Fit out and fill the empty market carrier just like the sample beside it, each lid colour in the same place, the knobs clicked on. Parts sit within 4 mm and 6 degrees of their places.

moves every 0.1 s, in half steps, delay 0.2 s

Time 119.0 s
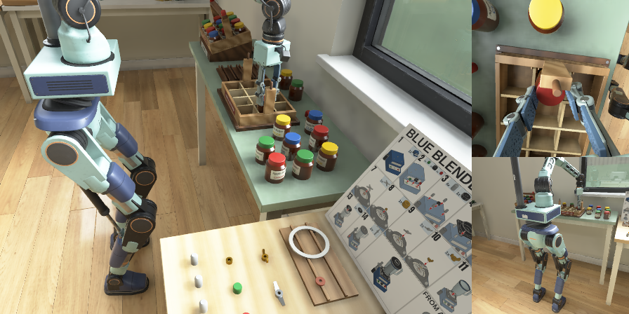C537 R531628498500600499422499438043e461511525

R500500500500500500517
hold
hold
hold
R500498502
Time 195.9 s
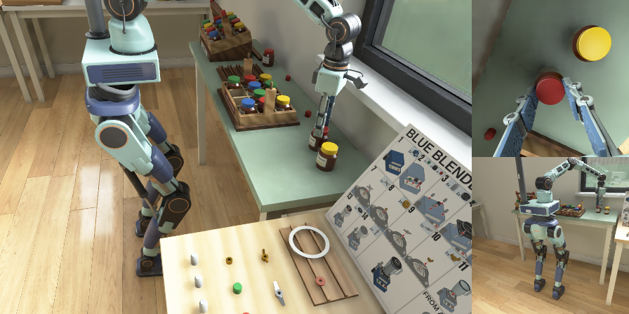C537 R570628460501600499452499412042e504523508

R485400528
R475402549500500502500
R466414569e458434559
R458432585
R453450597
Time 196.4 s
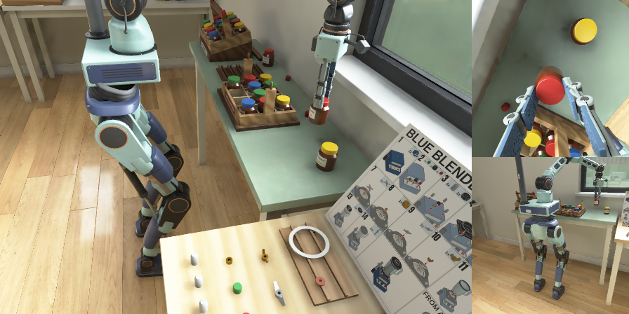C537 R564603472501600499452499412042e495508517

R449464603
R447478606
R447488610
R449502607e445468554
R449516605e449478549
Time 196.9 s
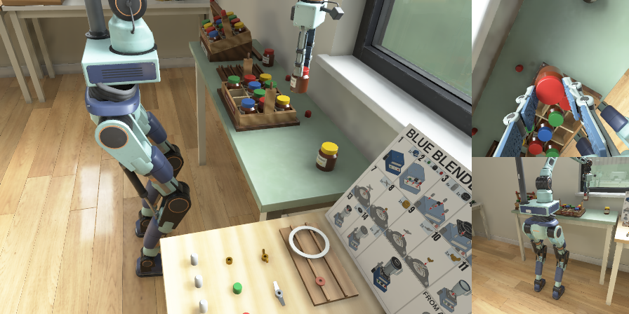C537 R551596499501600498452499412042e478492533

R455532591e465488539
R470546561
R485548534
R492540516
R496522506
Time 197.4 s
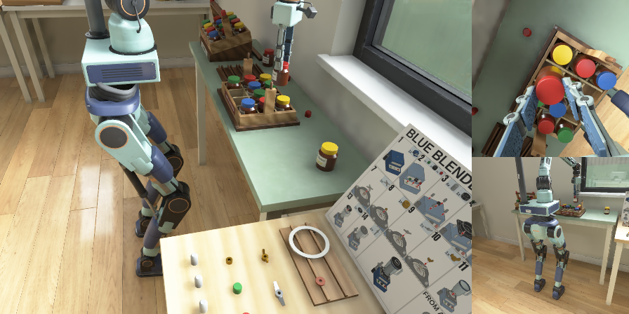C537 R542605516501600498452499413042e471490543

R498508500
hold
hold
R500516500
R500532500
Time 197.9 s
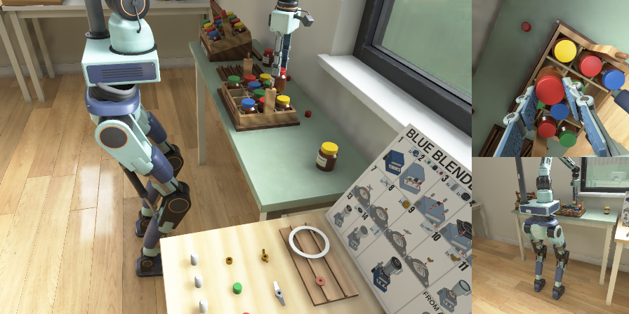C537 R542608517501600499452499413042e472490543

R500542500
R500540500
R500534500
R500528500
R500530500
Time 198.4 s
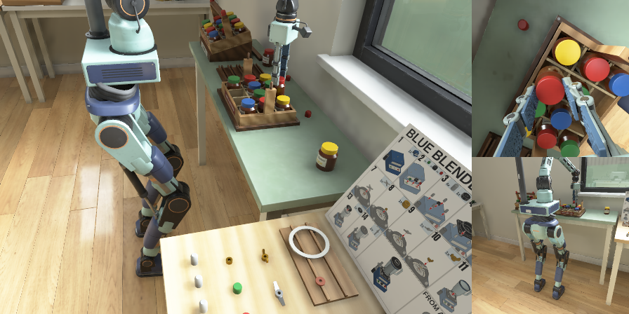C537 R542619517500600499452499412042e477494544

R500538500
R500538500
R500528500
R498514500
hold
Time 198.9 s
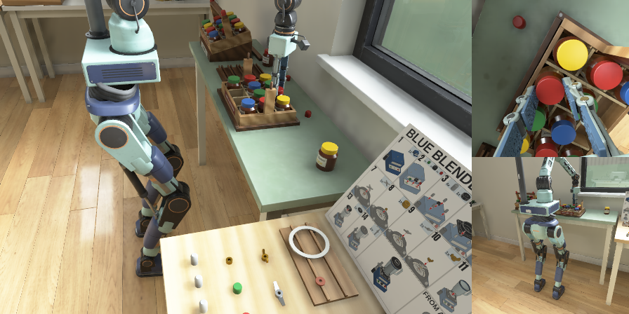C537 R542627517500600499452499412042e481499544

R500502500500502500500
hold
R500500500500500500500
hold
hold
hold
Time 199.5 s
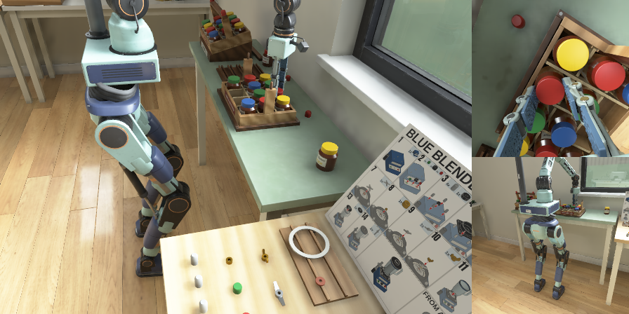C537 R542627517501600499451500413042e481498543

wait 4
R500498500500500500517
R500500500
hold
hold
hold
R500490500
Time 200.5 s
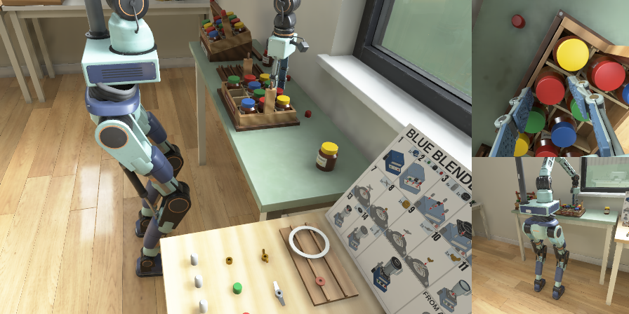C537 R542627517501600499451500413060e481498543

R500474500
R510458488
R521448467
R538456439
R556476410
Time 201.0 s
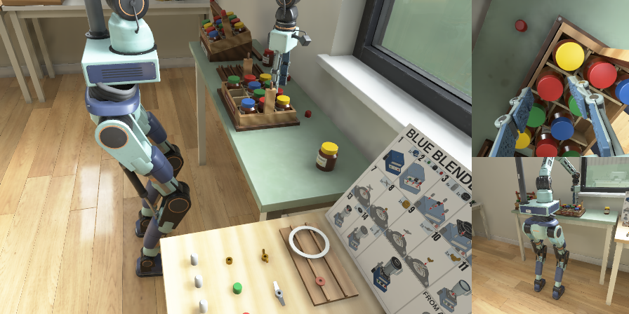C537 R544619514501600499451500413060e479495541

R565494392
R563500388
R557500384498500500500e554550440
R551500383e550552437
R545500385e542548429
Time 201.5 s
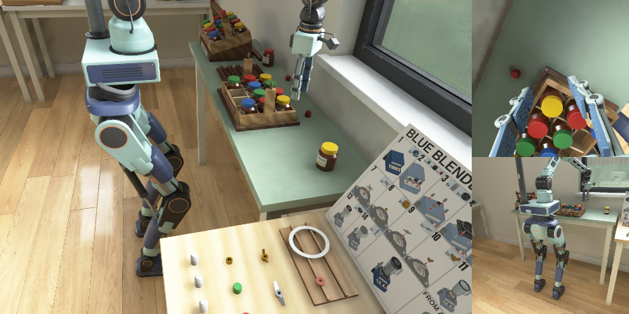C537 R560616487500600499451499413060e493505527

R539498379e534548419
R533500375e530552413
R529502375e523556409
R523500383e516556412
R515500398
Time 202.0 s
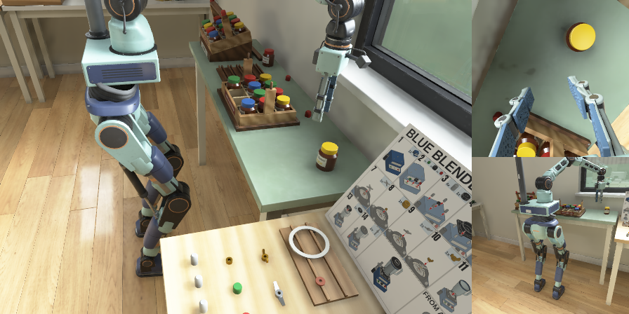C537 R570616454499600499452499413060e502520504

R510506428
R507514458
R503514482
R502506494
hold
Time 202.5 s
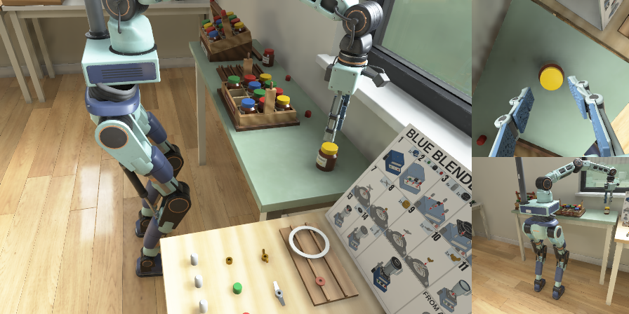C537 R572618437500600499452499413060e503531490

hold
R500502500
R500512500
R500526500
R500540500
R500546500
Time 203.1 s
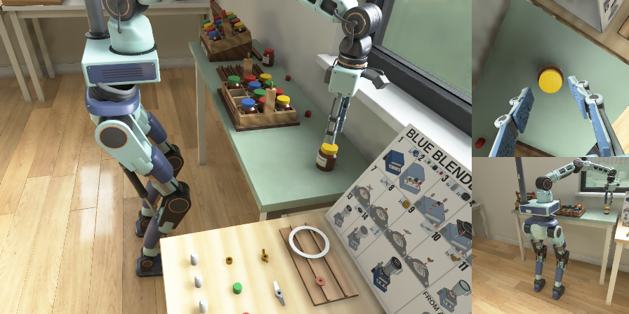C537 R572620437500600499452499413060e504532490

R500538500
R502526500
R500512500
R500504500
hold
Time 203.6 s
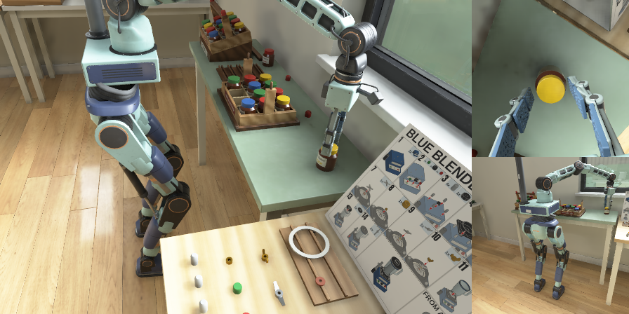C537 R572630437500600499452499413060e505536489

hold
R500500500500502500470
hold
R500500500500500500500
hold
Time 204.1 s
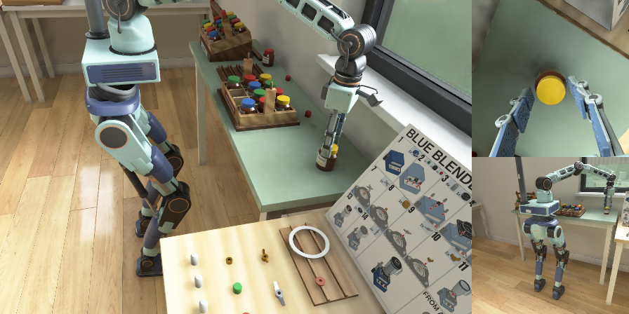C537 R572630437500600499451499413044e505536489

hold
hold
R500490500
R500472500
R496438504
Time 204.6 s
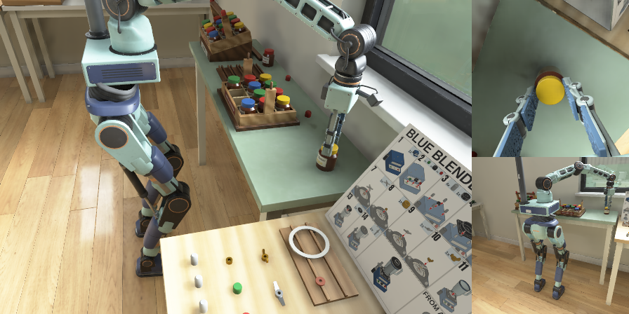C537 R572629437500600499451499413042e505535489

R490404512
R481386527
R467388545e474412555
R454398563
R442416580
